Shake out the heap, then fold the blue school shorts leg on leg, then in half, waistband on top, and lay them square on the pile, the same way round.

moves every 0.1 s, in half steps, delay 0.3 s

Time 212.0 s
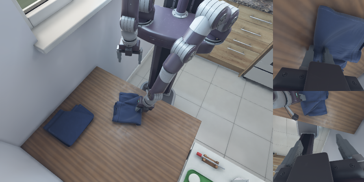C558 R497658398500600500401500510094e504535421 L512734361465594503407465507023e556618381

L495500501500500516497
L495502501502500517500
L495502501502500517497e523522504
L496502502501500519500
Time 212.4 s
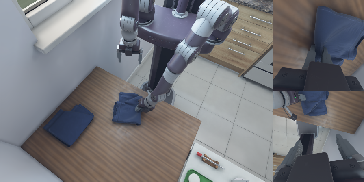C558 R497658398500600500401500510094e504535421 L511733361457590503410457507020e561621383

L495500501501500519492e519520499
L496500500502498513493
Le500502493
hold
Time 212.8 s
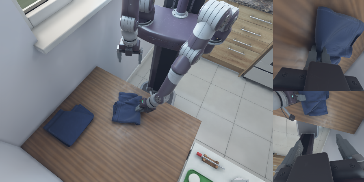C558 R497658398500600500401500510094e504535421 L511733361446584504416446507015e566625385

L501500503500500500495
L501500503500500500495e494496494
L502500501
hold
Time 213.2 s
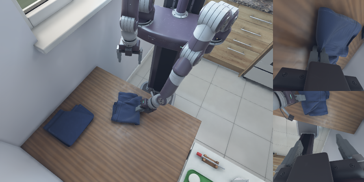C558 R497658398500600500401500510094e504535421 L510733361441581504420441506009e567626384

hold
hold
hold
hold
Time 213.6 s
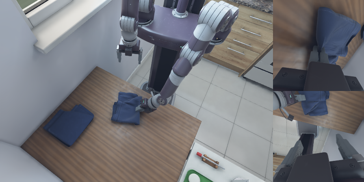C558 R497658398500600500401500510094e503535421 L510733361440580504420440506007e567626383

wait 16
L502492501500500500500
L501480503500500504500
L501472503501500505500e500476496
Re502502501 L497466501500500507500e500472493
L496464502
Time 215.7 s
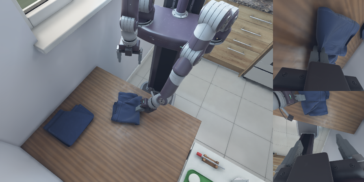C558 R497658398500600500401500510094e504535421 L510732361440580504420440506007e567625383

L495464504500500504500
L491458504500502504500
L489458503501502505500
Re498500496 L484456504e489462496
